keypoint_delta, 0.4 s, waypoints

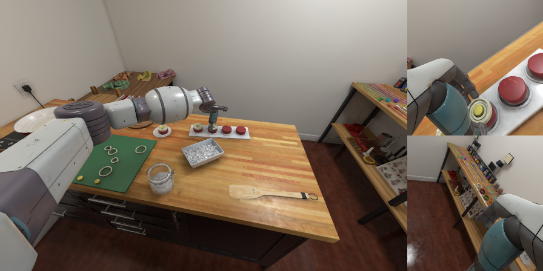R 644 218 147, 0 100 0, 85 0 53, 119, tips 21 -14 152, 30 130 154, 6 130 155. L 52 563 742, 0 100 -1, -24 -1 -97, 47, tips 21 -23 153, 30 -93 154, 6 -89 154. Base. Head 12 41. Camera 1525, 0 66 75, 100 0 0

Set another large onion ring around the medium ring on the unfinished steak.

R500500500500499501499499502t500500500 L498501503503500514496500486t500496500i500502500m500501500 B500500500
